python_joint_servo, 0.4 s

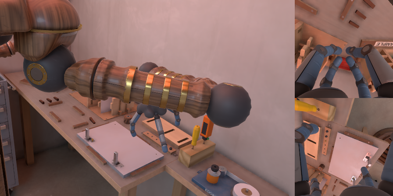R joints 55 88 -104 135 61 -77 -69, 565 -176 217, 31 4 -95, -85 47 -25, 173, tips 0 -96 179, 146 0 157, 0 96 179, -143 0 160. L joints 93 60 -81 107 52 -96 -9, 561 664 187, 19 16 -97, -96 26 -14, 22, tips 0 21 179, 21 0 178, 0 -21 178, -21 0 178. Torso joints 452. Base. Camera -194 -890 822, 63 66 -41, 75 -66 10
right.servo_j([0.965, 1.531, -1.808, 2.351, 1.063, -1.343, -1.196])
right.gripper.move(0.173)
right.move_thumb(0.000, -0.096, 0.179)
right.move_index(0.146, 0.000, 0.157)
right.move_middle(0.000, 0.096, 0.179)
right.move_ring(-0.143, 0.000, 0.160)
left.servo_j([1.620, 1.054, -1.406, 1.867, 0.915, -1.682, -0.149])
left.gripper.move(0.022)
left.move_thumb(0.000, 0.021, 0.179)
left.move_index(0.021, 0.000, 0.178)
left.move_middle(0.000, -0.021, 0.178)
left.move_ring(-0.021, 0.000, 0.178)
torso.move(0.452)
base.move(0.000, 0.000, 0.000)

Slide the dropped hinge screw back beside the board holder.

right.servo_j([0.966, 1.531, -1.808, 2.353, 1.063, -1.342, -1.195])
right.gripper.move(0.146)
right.move_thumb(0.000, -0.086, 0.179)
right.move_index(0.146, 0.000, 0.158)
right.move_middle(0.000, 0.077, 0.179)
right.move_ring(-0.146, 0.000, 0.158)
left.servo_j([1.398, 1.157, -1.316, 1.428, 1.034, -1.635, -0.323])
